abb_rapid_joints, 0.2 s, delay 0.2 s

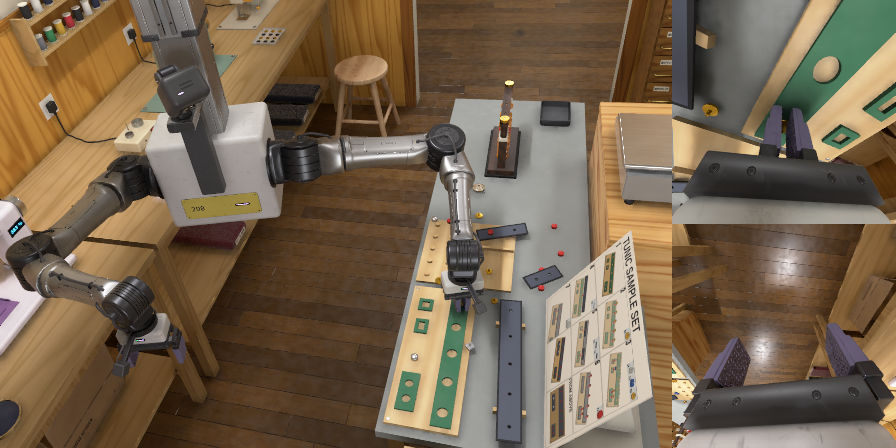R joints 98 21 -87 83 97 -97 62, 576 -71 237, 0 0 -100, 0 -100 0, 94. L joints 109 98 -125 103 84 -75 10, 335 605 29, -1 -1 -100, 7 -100 1, 10. Torso joints 237. Base. Camera 1348 426 1243, -74 -8 -66, 1 99 -12
T_ROB_R: MoveAbsJ [98.3,21.3,-87.2,82.6,96.9,-96.7,61.9], vmax, fine, tool0;
T_ROB_R: g_MoveTo 94.0;
T_ROB_L: MoveAbsJ [109.5,98.1,-125.1,102.5,84.2,-75.5,10.1], vmax, fine, tool0;
T_ROB_L: g_MoveTo 10.0;
Set_torso [236.6];
Set_base [0.0,0.0,0.0];

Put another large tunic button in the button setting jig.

T_ROB_R: MoveAbsJ [98.3,21.4,-87.2,82.7,97.0,-96.7,61.9], vmax, fine, tool0;
T_ROB_L: MoveAbsJ [110.3,101.2,-119.6,106.3,83.9,-82.0,10.6], vmax, fine, tool0;
